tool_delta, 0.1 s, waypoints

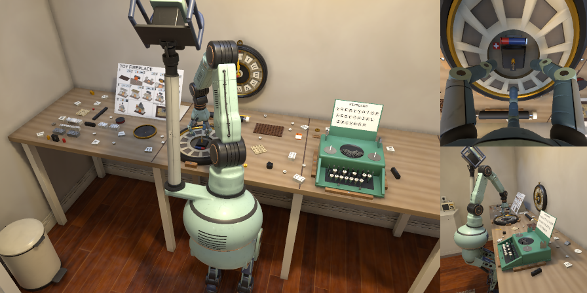R -112 990 1438, 0 100 1, -70 -1 72, 64, tips 0 -40 147, 35 20 147, -35 20 147. Base. Camera 1858, -1 60 80, 100 2 0

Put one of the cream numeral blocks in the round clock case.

R489504495500500500499t500503500i497499500m502499500 B499500500
